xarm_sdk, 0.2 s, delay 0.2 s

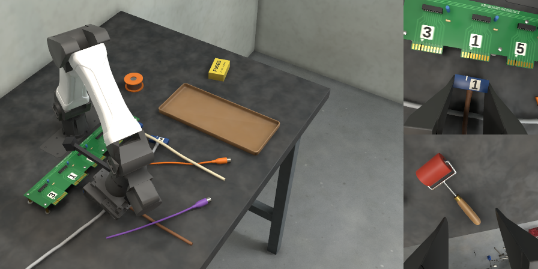R 397 -293 920, 4 4 -100, 3 100 4, 75. L 242 164 825, -44 0 -90, 3 100 -2, 47. Camera 870 -367 1775, -38 60 -71, 84 54 0
right.set_servo_cartesian([396.8, -293.2, 919.9, 177.9, 2.4, 178.5])
right.set_gripper_position(850)
left.set_servo_cartesian([242.3, 163.9, 824.7, -179.0, -26.2, 177.8])
left.set_gripper_position(537)

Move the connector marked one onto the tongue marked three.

left.set_servo_cartesian([239.4, 165.7, 829.5, -180.2, -28.5, 179.0])
left.set_gripper_position(424)
